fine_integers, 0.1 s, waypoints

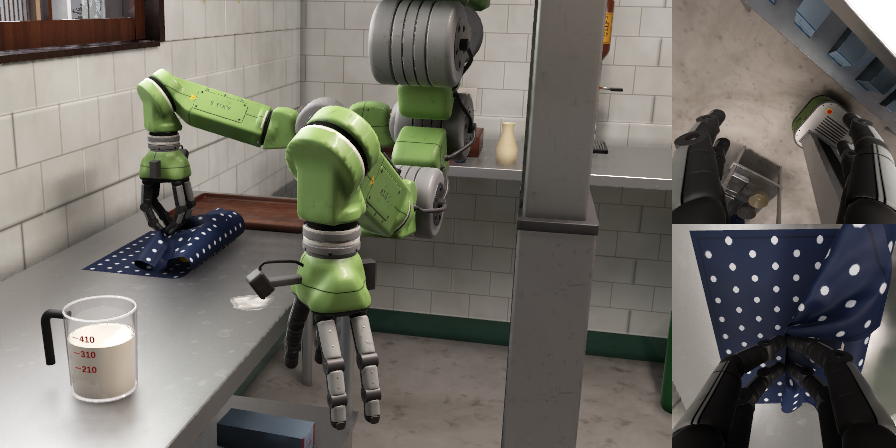R 600 -122 58, -1 -1 -100, -100 1 1, 0, tips 18 -5 147, 18 10 147, -18 9 149, -18 -6 149. L 121 520 84, 0 0 -100, 57 -82 0, 126, tips 18 74 147, 18 -74 147, -18 -74 147, -18 74 147. Base. Camera -72 1331 484, 22 -94 -26, -97 -23 2
59979,-12206,5794,22060,-22208,-40,0,1837,-493,14680,1842,989,14690,-1842,887,14851,-1842,-634,14858,12125,51991,8404,29963,9332,19,12610,1843,7400,14657,1842,-7409,14653,-1842,-7409,14653,-1842,7408,14653,0,0,0

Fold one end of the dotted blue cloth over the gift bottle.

61983,-12184,3443,22152,-22331,-17,79,1840,897,13970,1842,-1109,13672,-1842,-1601,13513,-1842,1851,13516,12134,51991,8404,30023,9286,-56,12610,1843,7401,14657,1842,-7409,14653,-1842,-7409,14653,-1842,7409,14653,-28,65,2
